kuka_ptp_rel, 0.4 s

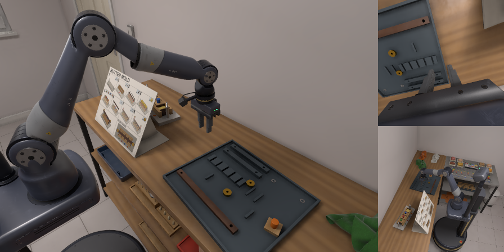R joints 21 44 66 2 67 -18, 576 -187 168, 6 1 -100, 6 100 1, 33. Torso joints 575. Base. Camera 70 -660 649, 55 61 -57, 74 -67 0

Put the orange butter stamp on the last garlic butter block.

PTP_REL {A1 11.12, A2 5.59, A3 -6.13, A4 0.56, A5 0.22, A6 -6.04}
